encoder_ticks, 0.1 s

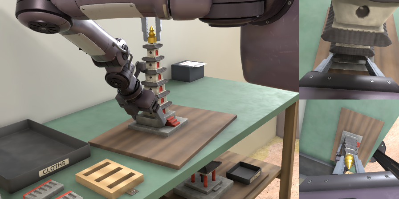R joints 130 2 -122 78 -70 44 -146, 528 -6 1111, 1 0 -100, -79 -61 0, 26. L joints 91 37 -118 97 -28 6 76, 516 33 868, 15 -55 -82, -96 -28 1, 91. Torso joints 745. Base. Camera -252 654 1249, 74 -60 -31, -64 -76 -5
3526,2075,659,2933,1255,2553,392,26,3078,2474,700,3154,1730,2119,2911,91,745,0,0,2048

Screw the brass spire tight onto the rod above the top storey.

3513,2079,677,2927,1230,2540,670,21,3078,2475,700,3154,1730,2120,2911,85,745,0,0,2048
